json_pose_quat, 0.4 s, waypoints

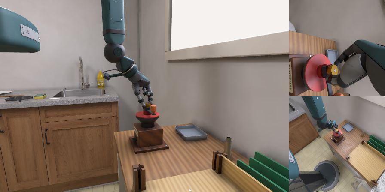R 520 60 1030, 19 -29 -94, 84 54 0, 18, tips 16 24 124, 15 69 125, 6 45 63. Base. Camera 271 -562 1189, 35 92 -19, 93 -36 -1
{"arm": {"position": [0.520, 0.060, 1.030], "rotation": [0.156, 0.471, 0.864, -0.084], "gripper": 0.018, "thumb": [0.016, 0.024, 0.124], "index": [0.015, 0.069, 0.125], "middle": [0.006, 0.045, 0.063]}, "base": [0.000, 0.000, 0.000]}

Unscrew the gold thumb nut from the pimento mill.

{"arm": {"rotation": [0.156, 0.471, 0.864, -0.083], "gripper": 0.035, "thumb": [0.015, 0.012, 0.124], "index": [0.015, 0.081, 0.125], "middle": [0.007, 0.043, 0.073]}}
